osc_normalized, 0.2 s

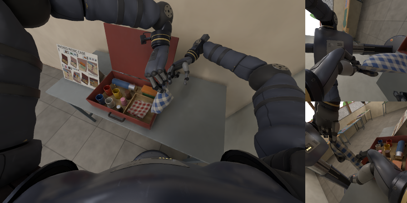R 460 -146 352, -87 12 -47, 14 99 0, 57, tips 15 11 125, 23 83 125, 6 83 125, -10 40 66, -22 39 60. L 362 -56 428, -38 -43 -82, 74 -67 0, 0, tips 12 -41 124, 23 -46 124, 7 -53 126, -10 -43 56, -22 -42 51. Base. Head -3 58. Camera 119 -4 727, 53 -3 -85, -5 -100 0

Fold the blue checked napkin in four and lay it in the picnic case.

[0.006, 0.056, -0.005, 0.002, 0.012, 0.039, -0.19, 0.000, 0.000, 0.000, 0.000, 0.000, 0.000, 0.000, 0.000, 0.000, 0.000, 0.000, 0.000, 0.000, 0.000, 0.000, 0.002, 0.000, -0.002, 0.000, 0.000, 0.000, 1.00, 0.000, 0.000, 0.000, 0.000, 0.000, 0.000, 0.000, 0.000, 0.000, 0.000, 0.000, 0.000, 0.000, 0.000, 0.000, 0.000, 0.000, 0.000, 0.000, 0.000]
